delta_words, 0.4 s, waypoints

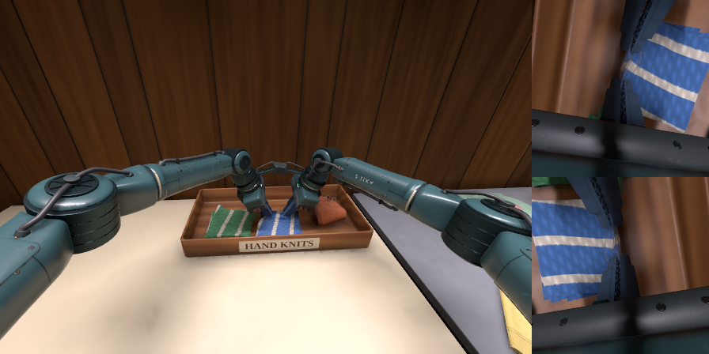R 66 397 526, -40 89 20, -5 -24 97, 3. L 5 394 523, 38 89 25, 5 25 -97, 3. Base. Camera 1211, 0 47 88, 100 0 0

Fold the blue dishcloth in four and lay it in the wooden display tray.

R left 1 away 5 tipaway 1 close 2 L left 1 down 1 away 5 tipaway 1 close 3 B500500500
